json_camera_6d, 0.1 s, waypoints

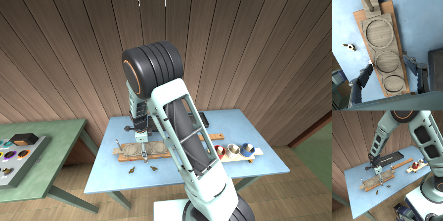R -128 229 737, 1 74 67, -10 -66 74, 103. Base. Camera 717, 0 -74 -67
{"arm": {"position": [-0.128, 0.229, 0.737], "rotation": [-0.995, 0.071, -0.067, -0.097, -0.665, 0.741], "gripper": 0.103}, "base": [0.000, 0.000, 0.000]}

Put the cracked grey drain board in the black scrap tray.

{"arm": {"position": [-0.128, 0.232, 0.740], "rotation": [-0.995, 0.063, -0.072, -0.096, -0.670, 0.736], "gripper": 0.063}, "base": [0.000, 0.000, 0.000]}
